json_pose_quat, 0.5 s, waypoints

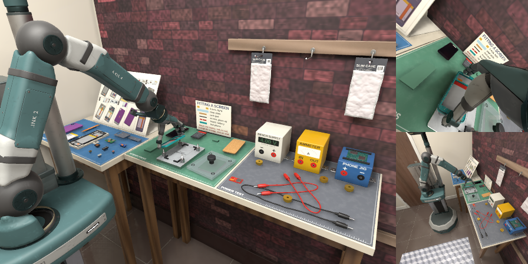R 37 555 62, 0 2 -100, -2 100 2, 96, tips 15 -20 118, 21 112 121, 4 115 121. Base. Camera 695 -136 533, -54 73 -42, 81 58 -4
{"arm": {"position": [0.037, 0.555, 0.062], "rotation": [0.000, -0.009, 1.000, 0.008], "gripper": 0.096, "thumb": [0.015, -0.020, 0.118], "index": [0.021, 0.112, 0.121], "middle": [0.004, 0.115, 0.121]}, "base": [0.000, 0.000, 0.000]}

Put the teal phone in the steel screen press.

{"arm": {"position": [0.036, 0.555, 0.062], "rotation": [0.001, -0.009, 1.000, 0.008], "thumb": [0.014, -0.017, 0.119], "index": [0.021, 0.110, 0.122], "middle": [0.004, 0.110, 0.123]}, "base": [0.050, 0.000, 0.000]}
